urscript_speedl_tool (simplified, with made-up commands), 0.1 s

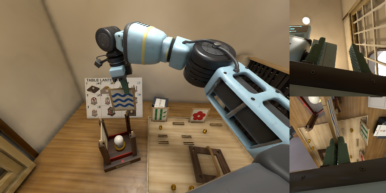R -80 253 410, 17 99 0, -1 0 100, 4. L -283 404 -74, -19 -88 44, -96 7 -26, 52. Base. Camera 1455, 0 57 82, 100 0 0

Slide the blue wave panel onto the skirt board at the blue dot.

right: speedl(in_tool([0.145, -0.002, -0.016, -0.09, 0.01, -0.85]), a=5)
right: rq_move(255)
left: speedl(in_tool([0.000, 0.000, 0.000, 0.00, 0.00, 0.00]), a=5)
left: rq_move(135)
set_base([0.000, 0.000, 0.00])
